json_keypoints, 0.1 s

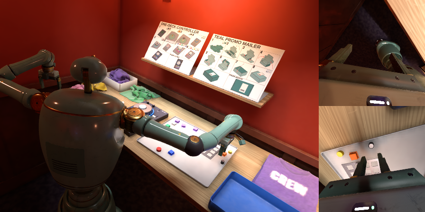R 221 -734 75, 1 1 -100, -86 51 0, 34. L 366 399 199, 0 1 -100, 0 -100 -1, 110. Base. Camera -717 -453 826, 87 10 -49, 18 -98 11
{"right": {"points": [219.9, -734.5, 195.2, 243.8, -747.2, 75.2, 197.5, -719.9, 75.1]}, "left": {"points": [366.2, 398.1, 318.9, 366.0, 333.8, 198.5, 365.9, 463.8, 199.2]}, "base": [0.0, 0.0, 0.000]}

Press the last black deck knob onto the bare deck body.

{"right": {"points": [209.1, -749.3, 187.2, 231.6, -763.4, 67.1, 186.0, -734.8, 67.3]}, "left": {"points": [366.7, 398.3, 318.9, 366.5, 334.0, 198.5, 366.3, 464.0, 199.3]}}
